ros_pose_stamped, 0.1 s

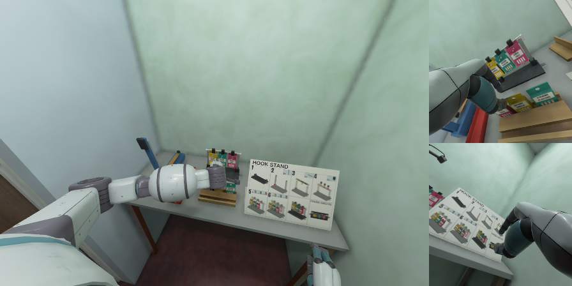R 470 -205 123, 86 -1 -51, 51 -1 86, 15, tips 21 33 153, 23 83 154, 8 54 93. L 674 266 130, 21 21 -96, -89 -37 -27, 10, tips 22 -36 153, 23 -79 155, 9 -54 93. Base. Head 23 32. Camera 120 35 743, 78 33 -53, 39 -92 0
right_pose: {position: {x: 0.4704, y: -0.2046, z: 0.1230}, orientation: {x: 0.618, y: 0.611, z: 0.347, w: 0.352}}
right_gripper: {position: 0.0154}
right_thumb: {thumb_x: 0.0214, thumb_y: 0.0329, thumb_z: 0.1530}
right_index: {index_x: 0.0230, index_y: 0.0833, index_z: 0.1545}
right_middle: {middle_x: 0.0085, middle_y: 0.0541, middle_z: 0.0928}
left_pose: {position: {x: 0.6743, y: 0.2657, z: 0.1296}, orientation: {x: -0.827, y: 0.541, z: -0.030, w: 0.146}}
left_gripper: {position: 0.0100}
left_thumb: {thumb_x: 0.0215, thumb_y: -0.0364, thumb_z: 0.1529}
left_index: {index_x: 0.0233, index_y: -0.0795, index_z: 0.1550}
left_middle: {middle_x: 0.0087, middle_y: -0.0541, middle_z: 0.0929}
base: {forward: 0.0000, left: 0.0000, turn_left: 0.000}
head: {pan: 0.402, tilt: 0.558}

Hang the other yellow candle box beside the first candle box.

right_pose: {position: {x: 0.4704, y: -0.2045, z: 0.1228}, orientation: {x: 0.618, y: 0.611, z: 0.348, w: 0.351}}
right_thumb: {thumb_x: 0.0213, thumb_y: 0.0329, thumb_z: 0.1530}
right_index: {index_x: 0.0223, index_y: 0.0835, index_z: 0.1541}
right_middle: {middle_x: 0.0083, middle_y: 0.0536, middle_z: 0.0922}
left_pose: {position: {x: 0.6745, y: 0.2649, z: 0.1175}, orientation: {x: -0.827, y: 0.542, z: -0.024, w: 0.145}}
left_gripper: {position: 0.0038}
left_thumb: {thumb_x: 0.0215, thumb_y: -0.0404, thumb_z: 0.1529}
left_index: {index_x: 0.0243, index_y: -0.0735, index_z: 0.1550}
left_middle: {middle_x: 0.0087, middle_y: -0.0542, middle_z: 0.0923}
base: {forward: 0.0000, left: 0.0001, turn_left: 0.000}
